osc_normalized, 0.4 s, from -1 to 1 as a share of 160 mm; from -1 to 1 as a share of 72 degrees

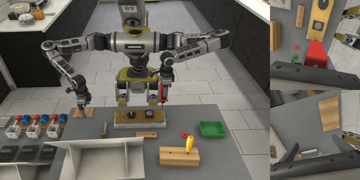R 353 -282 113, -1 0 -100, -100 -8 1, 110. L 312 178 232, 0 -2 -100, -100 -9 0, 42. Base. Camera 1195 113 948, -78 -9 -62, -9 100 -3

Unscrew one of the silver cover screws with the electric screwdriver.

[0.000, 0.000, 0.000, 0.000, 0.000, 0.000, -0.99, 0.002, -0.024, -0.111, 0.000, 0.000, 0.000, 0.43, 0.000, 0.000, 0.000]
